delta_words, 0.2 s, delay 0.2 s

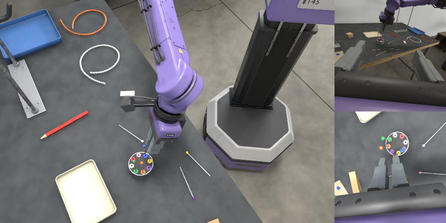R -30 644 284, -28 94 -22, -23 15 96, 13. L 468 512 281, -99 7 10, 10 1 100, 94. Camera 785, 1 86 51, 100 -1 0

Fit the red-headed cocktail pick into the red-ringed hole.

R right 8 down 5 away 10 tipnear 1 cw 8 tipright 1 L right 0
